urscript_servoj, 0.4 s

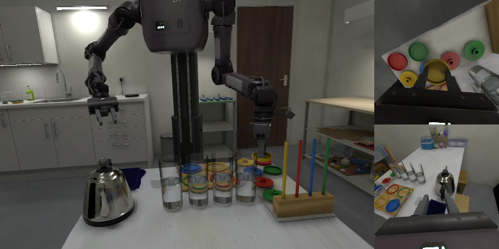R joints -32 56 -16 115 -8 -2 33, 397 -190 240, 65 54 -53, 64 -77 0, 40. L joints -15 -4 31 96 -24 -80 70, 324 371 105, 1 0 -100, 98 -21 0, 43. Torso joints 933. Base. Camera 1125 280 395, -95 -22 -22, -21 98 -4
servoj([-0.5551, 0.9819, -0.2870, 2.0119, -0.1349, -0.0339, 0.5763]) # right
rq_move(162) # right
servoj([-0.2533, -0.0731, 0.5432, 1.6743, -0.4184, -1.3979, 1.2270]) # left
rq_move(156) # left
set_torso([0.933])
set_base([0.000, 0.000, 0.0000])

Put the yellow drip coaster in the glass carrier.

servoj([-0.5503, 0.9803, -0.2894, 2.0094, -0.1384, -0.0366, 0.5766]) # right
servoj([-0.4839, -0.0400, 0.2171, 1.8290, -0.2894, -1.3344, 1.4286]) # left
rq_move(134) # left
